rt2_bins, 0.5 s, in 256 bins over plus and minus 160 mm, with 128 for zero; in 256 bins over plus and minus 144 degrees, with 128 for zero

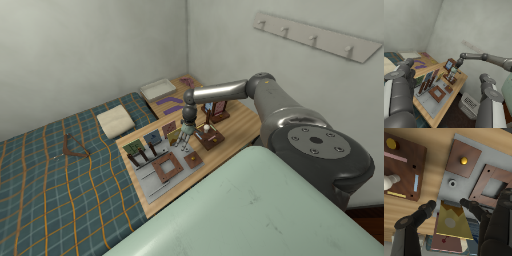R 495 -284 173, 3 3 -100, -37 93 2, 47, tips 0 -33 145, 23 101 131, 0 32 147, -23 103 129. L 374 317 580, 51 -85 -9, -78 -51 38, 126, tips 0 76 145, 23 -74 147, 0 -74 147, -23 -74 147. Base. Head -35 53. Camera 115 -42 868, 49 -34 -80, -57 -82 0

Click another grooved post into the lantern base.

0 158 209 152 127 129 158 159 128 128 128 128 128 128 128 128 128 128 128 128 128 129 128 128 128 128 0 128 128 128 128 128 128 128 128 128 128 128 128 128 128 128 128 128
